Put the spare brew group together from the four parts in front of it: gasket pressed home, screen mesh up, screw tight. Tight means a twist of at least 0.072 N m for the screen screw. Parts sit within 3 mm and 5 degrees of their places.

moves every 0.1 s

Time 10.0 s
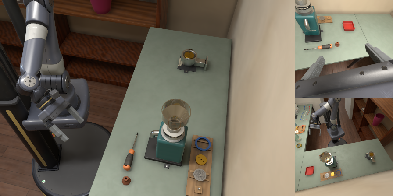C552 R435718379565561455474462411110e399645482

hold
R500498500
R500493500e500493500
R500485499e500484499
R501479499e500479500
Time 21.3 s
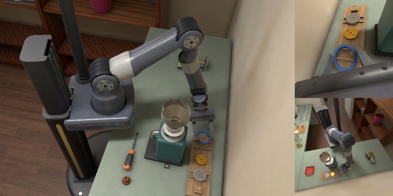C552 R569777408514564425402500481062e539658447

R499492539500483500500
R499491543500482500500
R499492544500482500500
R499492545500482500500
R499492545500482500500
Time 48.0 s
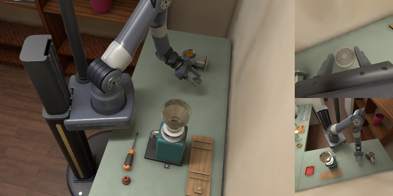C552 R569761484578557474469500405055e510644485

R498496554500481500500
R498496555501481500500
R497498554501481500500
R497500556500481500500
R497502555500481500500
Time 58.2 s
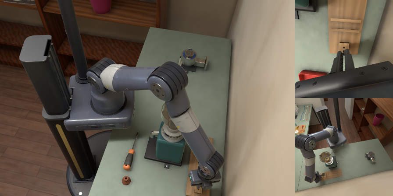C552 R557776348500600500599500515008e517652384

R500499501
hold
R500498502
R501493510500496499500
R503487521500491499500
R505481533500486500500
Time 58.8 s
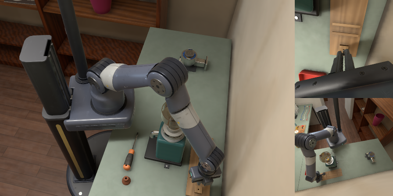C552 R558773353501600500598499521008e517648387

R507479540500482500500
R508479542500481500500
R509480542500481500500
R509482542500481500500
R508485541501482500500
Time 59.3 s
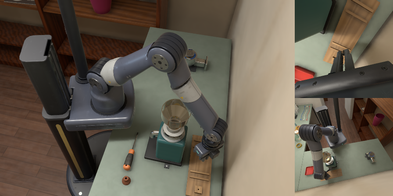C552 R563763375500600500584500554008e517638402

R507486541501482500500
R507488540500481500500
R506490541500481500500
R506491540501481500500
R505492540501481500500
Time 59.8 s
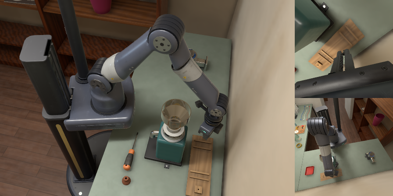C552 R568757398500600500560500580008e516632415

R504493540500481500500
R503494540500481500500
R503495539501482500500
R502497539501482500500
R501498539500481500500
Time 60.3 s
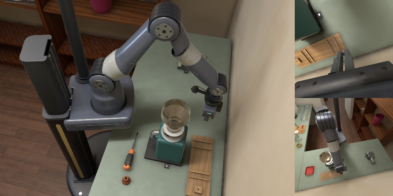C552 R570754420500600500528500596008e516630427

R500498540500481500500
R500499540501481500500
R499499539501481500500
R499500539501481500500
R498500540500481500500
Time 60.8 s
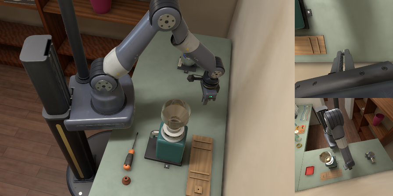C552 R570754442500600500492500600008e516629439

R498501539500482500500
R497501540501481500500
R497501539501481500500
R497501540500481500500
R497502541500481500500
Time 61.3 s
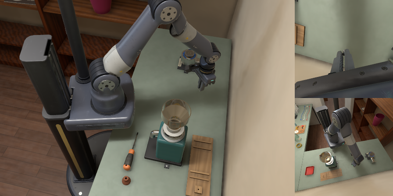C552 R569754462500600500460500592008e516631450

R497502540501481500500
R497502540501482500500
R497502540501482500500
R497501540501481500500
R497502541501481500500
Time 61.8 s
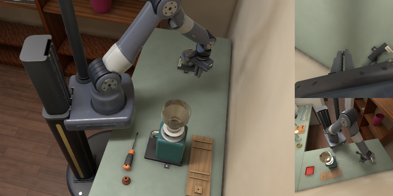C552 R568756487499600500428500569008e516634462

R497502541500481500500
R497502541500481500500
R497502541501481500500
R497502541501481500500
R497501542501481500500
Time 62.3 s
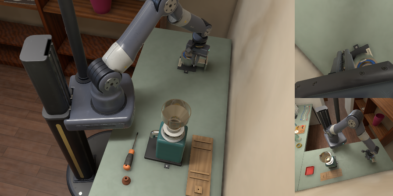C552 R566757508499600500410499543008e515641474

R498502542500482499500
R498502541500482499500
R497502542501481500500
R497502540501482500500
R498502532501486500500
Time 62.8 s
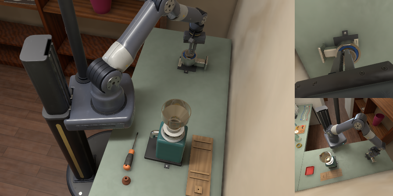C552 R565759532500600500400500508008e514650487

R498501522501490500500
R499500513500494500500
R499499507500497500500
hold
hold
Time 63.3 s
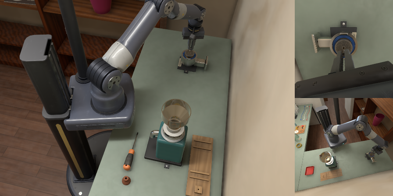C552 R564760541500600500400500494008e514654491

hold
hold
hold
R499499498
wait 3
R500505498
R500510498
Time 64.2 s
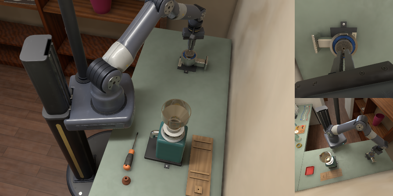C552 R565760541500600500400500494008e514655491

R500509499
R500505500
R499504500
R499504499
R499504499
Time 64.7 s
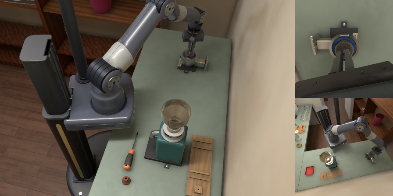C552 R565764541500600500400500494008e515656491

hold
hold
R499501499
R499498499
hold
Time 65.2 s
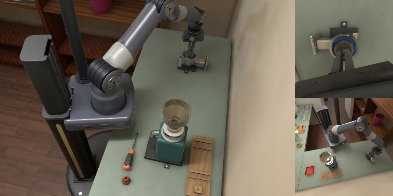C552 R565763541500600500400500494008e515656491

R499498500
R499501500
R499504499
R499503499
hold
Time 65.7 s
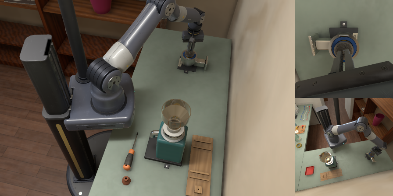C552 R565765541500600500400500494008e515657492

R499499499
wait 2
R499502499
R499505499
R499507499
R499506499500503500500
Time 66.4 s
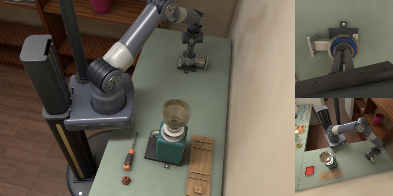C552 R564767541499600500400499495008e516658492

R499503499500522499500
R499501499500544499500
R499501499500553500500
R499500499500552500500
R499498499500533500500
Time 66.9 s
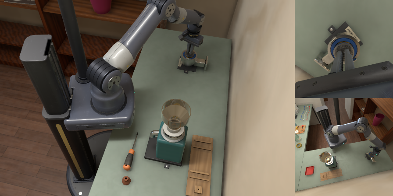C552 R564767541500600500425500566008e516658492

R499496499500512500500
R499495499
hold
hold
R499498499500507500500
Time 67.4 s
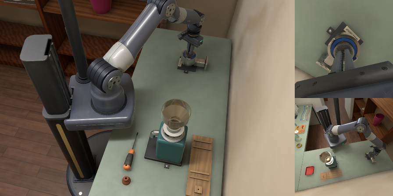C552 R564767541500600500428500570008e516658492

R500500499500518500500
R500500499500533500500
R500500499500545500500
R500500499500551499500
R500500499500552499500
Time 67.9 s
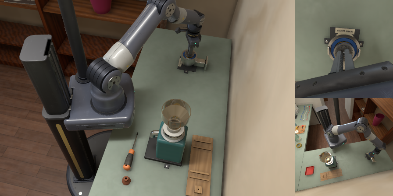C552 R564768541500600500486500599008e516658492

R500500499500553500500
R500500499500553500500
R500500499499553499500
R500500499499553499500
R500500499500554499500
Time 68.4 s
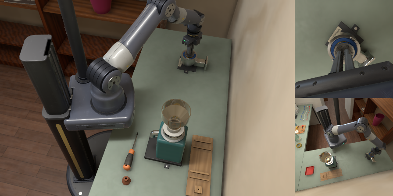C552 R564768541500600500582500557008e516658492

R500500499500553499500
R500500499500552500500
R500500499500553500500
R500500499500553499500
R500500499499549499510
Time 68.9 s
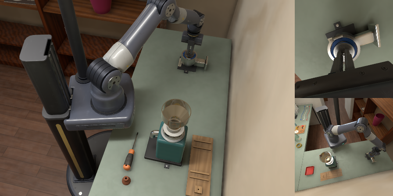C552 R564768541500600500593500463008e516658492

R500500499499530499508
R499500499500510500500
hold
R499499498500496500500
R500499499500477500500
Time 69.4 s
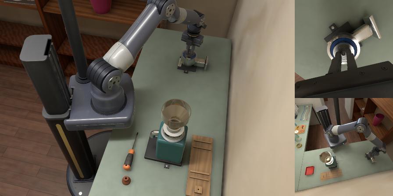C552 R565768541500600500588500453016e516659492

R500499499501456500500
R499499499501447500500
R499499499500445500500
R499499499500445500500
R499499499500445500500
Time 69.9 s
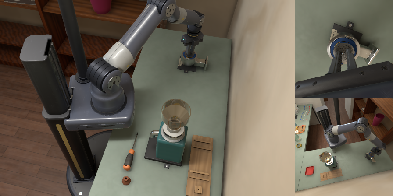C552 R565768541500600500587500549016e516659492

R499499499501445500500
R499499499501445501500
R499499499500445501500
R499499499500445500500
R499499499500445500500
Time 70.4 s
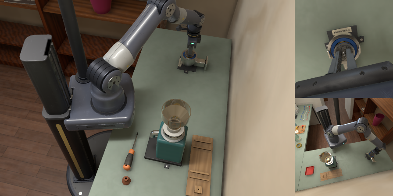C552 R565768541500600500503500600016e516658492

R500499499501445500500
R499499499501445500500
R499499499500444500500
R499499499500445500500
R499499499500446501500
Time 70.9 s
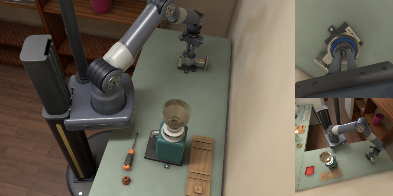C552 R564768541500600500415500553016e516658492

R500499499500445500500
R500499499500445500500
R499499499500445500500
R499499499501445500500
R499499499501445501500
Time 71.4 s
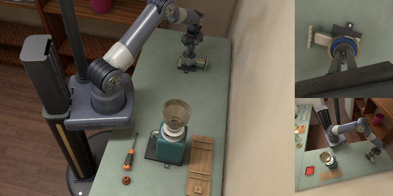C552 R565768541500600500411500454016e516658492

R499499499500445501500
R499499499500445500500
R500499499501445500500
R500499499501445500500
R500499499501445500500
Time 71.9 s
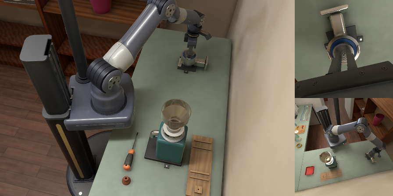C552 R565768541500600500494500400016e516659492

R499499500500445500500
R499499499500448500500
R499499499500467500500
hold
hold
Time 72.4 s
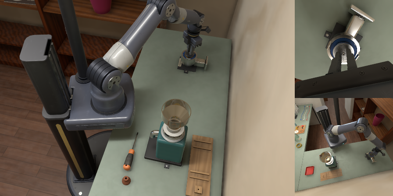C552 R565768541500600499551499414016e516659492

R499499499501500500484
hold
hold
hold
R500499498499504500500
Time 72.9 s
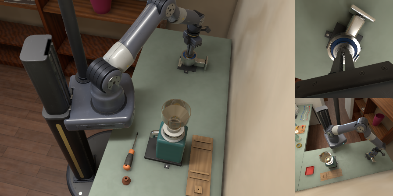C552 R565768541500600500551500414008e516658492

R500499498499523500500
R499499499500544500500
R499499499500554499500
R499499499499555499500
R500499498499554500500
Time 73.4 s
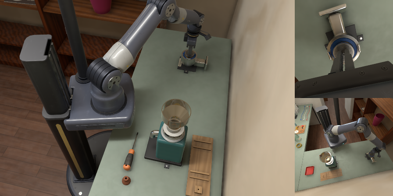C552 R565768541500600500469500405008e516658492

R500499498500555500500
R500499499500556500500
R500499499499556500500
R500499499499555499500
R500499499499555499500
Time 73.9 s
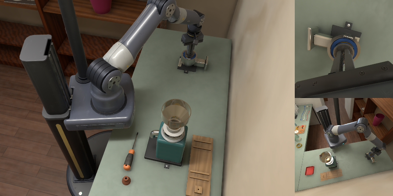C552 R564768541500600500405500469008e516659492

R500499499500554499500
R500499499500555499500
R500499499500555500500
R500499499500556500500
R500499499500555499500
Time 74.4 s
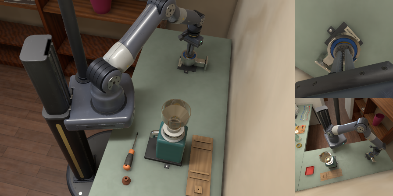C552 R564768541499600500432499573008e516659492

R500499499500555499500
R500499499499555499500
R500499499499555500500
R500499499500555500500
R500499499500555499500
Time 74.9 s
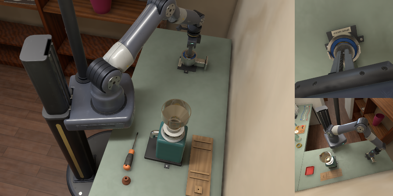C552 R564768541499600500528500596008e516659492

R500499499499556499500
R500499498499555499500
R500499498500554499500
R500499498500556500500
R500499498500556500500
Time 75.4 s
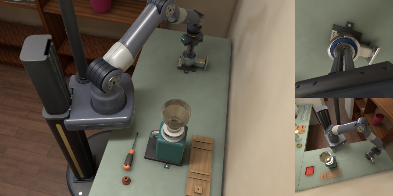C552 R564768541500600501597500525008e516658492

R500499498499555500500
R500499498499555500500
R500499498499551500500
R500499498499533500500
hold
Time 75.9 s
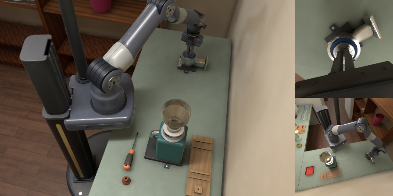C552 R565768541500600500585500447008e516659492

R500499498500502500500
hold
hold
R500499498500499500510
R500499498500499500508
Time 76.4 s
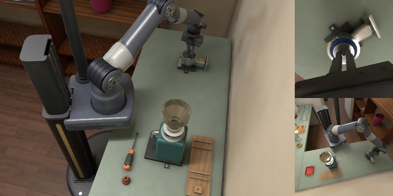C552 R565768541500600500585500447017e516658492

R499499499
hold
R498499500500499499500
R498499499500492500500
R498499499500483500500
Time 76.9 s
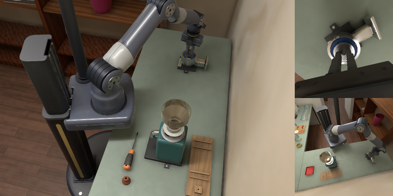C552 R564768541500600500587500451016e516658492

R499499499500467500500
R499499499500453500500
R499499499500448500500
R499499499501447500500
R499499499501446501500
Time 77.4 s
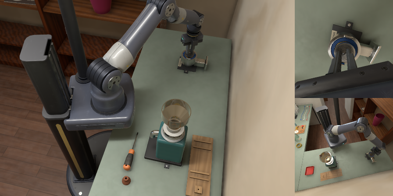C552 R564768541500600500595500531016e516658492

R500499499500447501500
R500499499500446500500
R499499499501446500500
R499499499501446500500
R499499499500446500500
